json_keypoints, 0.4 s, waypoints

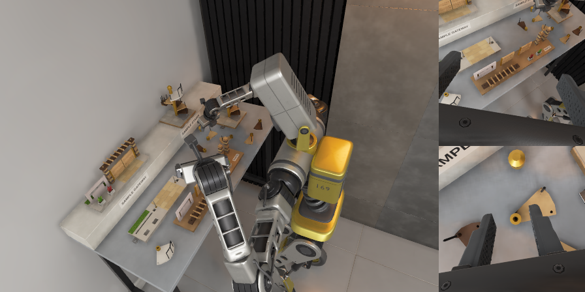R 603 -225 90, 42 -16 -89, -36 -93 0, 39. L 250 313 510, 59 -56 -58, -72 -70 -6, 110. Base. Camera -150 780 1153, 41 -59 -70, -88 -46 -12
{"right": {"points": [552.1, -205.7, 196.5, 613.7, -197.9, 89.7, 592.4, -252.9, 89.7]}, "left": {"points": [178.3, 380.2, 578.7, 203.1, 267.6, 505.7, 296.1, 358.1, 513.4]}, "base": [0.0, 0.0, 0.000]}

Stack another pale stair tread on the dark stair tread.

{"right": {"points": [553.4, -199.4, 126.9, 614.8, -197.5, 19.8, 589.1, -249.8, 20.0]}, "left": {"points": [178.2, 380.0, 578.8, 203.0, 267.3, 505.8, 296.0, 357.8, 513.5]}, "base": [-0.1, 0.0, 0.000]}
